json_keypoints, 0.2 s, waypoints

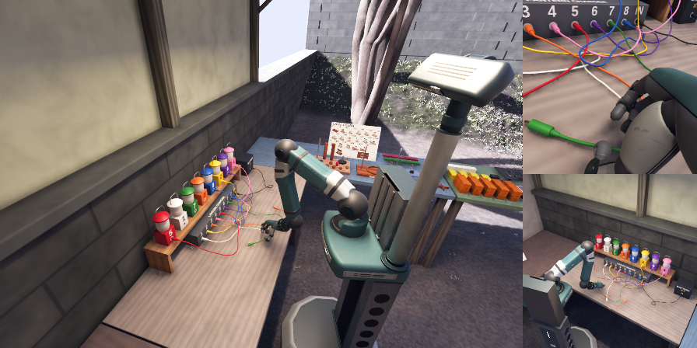R 406 -194 790, 47 19 -86, 37 -93 0, 18, tips 17 24 106, 17 70 108, 6 44 74. Base. Camera 374 785 1752, 4 -86 -51, -100 -6 2
{"arm": {"points": [349.2, -216.2, 893.1, 398.7, -176.2, 789.6, 413.0, -211.5, 789.7], "thumb": [16.9, 23.9, 106.4], "index": [16.9, 70.0, 107.7], "middle": [6.1, 43.9, 74.4]}, "base": [0.0, 0.0, 0.000]}

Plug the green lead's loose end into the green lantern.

{"arm": {"points": [376.5, -207.1, 901.6, 421.8, -163.6, 797.5, 438.5, -197.9, 797.5], "thumb": [17.0, 24.0, 106.3], "index": [16.9, 70.1, 107.7], "middle": [6.1, 43.9, 74.5]}, "base": [0.2, 0.0, 0.000]}
